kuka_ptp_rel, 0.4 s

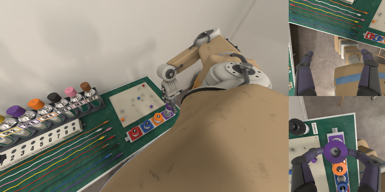R joints 88 71 -124 133 -77 -26 0, 166 -447 103, -11 -21 -97, -88 47 0, 50, tips 0 -37 136, 0 30 131. L joints 142 25 -98 114 -84 48 -92, 294 182 448, 0 0 -100, 0 -100 0, 126, tips 0 75 146, 0 -74 147. Torso joints 555. Base. Head -49 51. Camera 67 -60 663, 41 -48 -77, -76 -65 0

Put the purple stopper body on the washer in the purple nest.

R: PTP_REL {A1 -1.93, A2 -0.83, A3 -0.73, A4 0.87, A5 0.70, A6 -4.07, A7 2.27}
R: GRIP(35.9)
